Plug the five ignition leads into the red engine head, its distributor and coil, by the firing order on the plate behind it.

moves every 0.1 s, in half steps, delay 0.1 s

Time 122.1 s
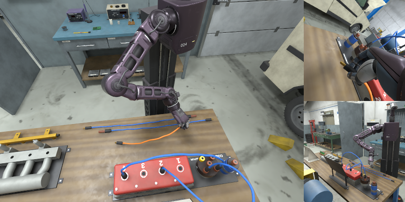C551 R542664341505598482571484431010t513529604i520552604m505550604r492535547l482535543e464594349

R560474477474472510500e541502475
R560476477473472508500e543498474
R560478477473472508500t500511497
R558482478473474508500
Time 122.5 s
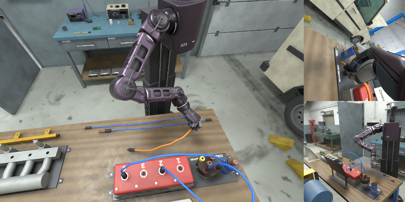C551 R553660336504594467582478448010t513529604i520552605m505550604r492536547l482535542e473595344

R556484477471474509500
R555484475471474509500
R553486476471476509500
R553488476469476509500
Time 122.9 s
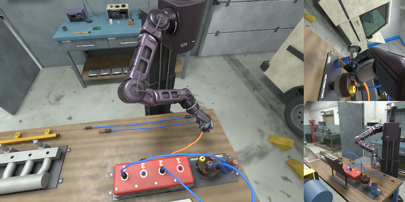C551 R564656331507586450592475469010t513528604i520552604m505550604r492536547l482535542e481595340

R552490474469478509500
R549492473469478509500e542494486
R549492472467478510500t499512496i499494499
R546494471467480510500
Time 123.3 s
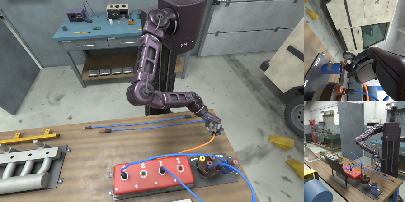C551 R576654324512572432597477492010t514528604i520552604m505550604r492536547l482535542e490595338

R543496470467482510500
R543498468466482511500
R540500467466484513500
R538502463466486513500
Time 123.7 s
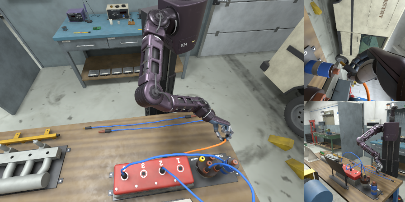C551 R585653316517556419598485510010t514528604i520552605m505550604r492536547l482535542e498595336

R535504460467486515500t497512496m500496498e542496496
R533508450471488513500e540496497
R530510440476492511500t498514495i499493497e539500500
R526512440487496506500t498515494i499492497m500495498
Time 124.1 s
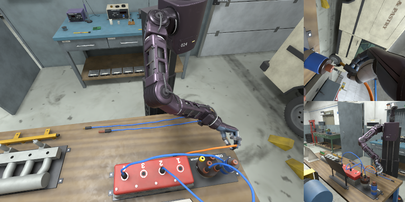C551 R591653308520540410598496520010t513528604i520552605m505550604r492536547l482535542e506595336

R518508448495498502500t499517493i499491496m500494497
R510504465i499491497
R503500483
Rt499517494
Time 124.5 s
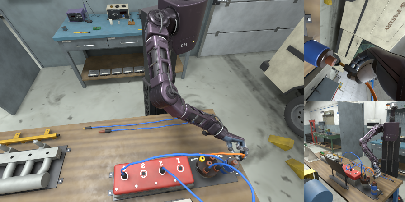C551 R595655296520535409598500522010t513528604i520551605m505550604r492536547l482535542e512596336

hold
hold
hold
R502500504
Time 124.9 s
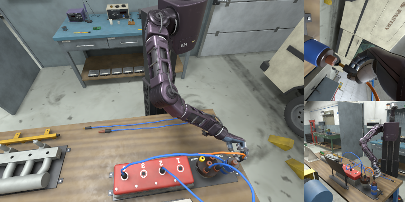C551 R595655296520535409598500522012t512527605i520552605m505551604r492536547l482535542e512596337

R501500506
hold
hold
hold
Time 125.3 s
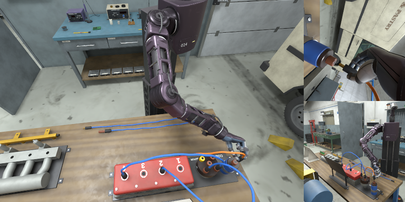C551 R595655296520535409598500522012t512527605i520552605m505551604r492536547l482535542e512597337

R502506504497500508500
R502512504496500515500
R503514503497500512500
R503512503499500507500
R502514504t500517494i498493498m500494498
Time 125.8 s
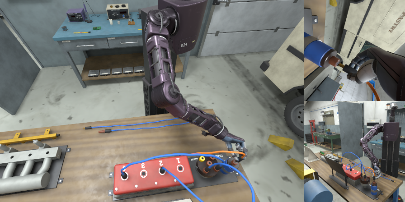C551 R596657296518535408597506522013t512526605i520552605m505551604r492536547l482535542e514596337

R500512504t500519493i498492497m500493497
R499508503t500517494
Rt501518493i499491497
Rt501519493m499492497
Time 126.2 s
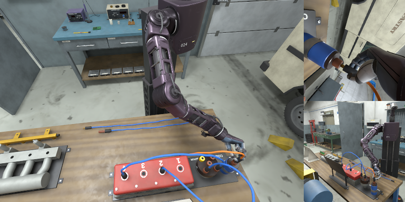C551 R596659296518535408597508522013t512527605i520552605m506551604r492536547l482535542e515598337

hold
hold
hold
R501504502503500501500t504532484i497484493m499486493r500500501l500500501
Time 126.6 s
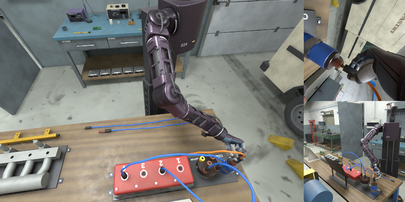C551 R596660296518535408597508522013t512527605i520552605m505551604r492536547l482535542e514598338

R501508502504500500500t508545469i496476488m499478487
R498514501t509547464i496474486m499476485
R497518499i497474486r500500499
R496520500
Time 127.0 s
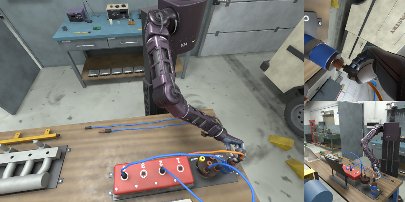C551 R596661296518536408597507522011t511528604i519552605m504551604r492536548l481535543e515598338

R493524499t510546465l500500499
R492530497m499475484e506512508
R494528496e508510507
R494528496t511546463m499476485
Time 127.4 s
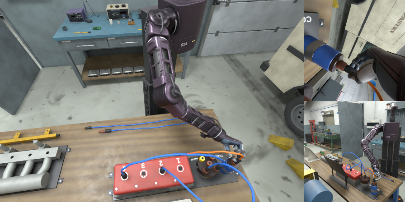C551 R595663296518535408597506522011t511529604i519552605m505551604r492536547l481535543e515600339

hold
R494526496
hold
hold
R497516497
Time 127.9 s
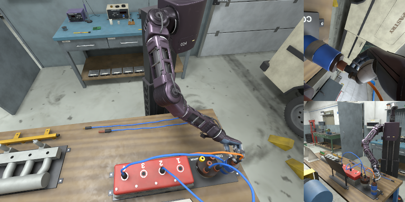C551 R595663296519535408597506522011t510529604i519552605m504552604r492536547l481535543e516601339

R498506501
R501498502
R503492503
R502492504
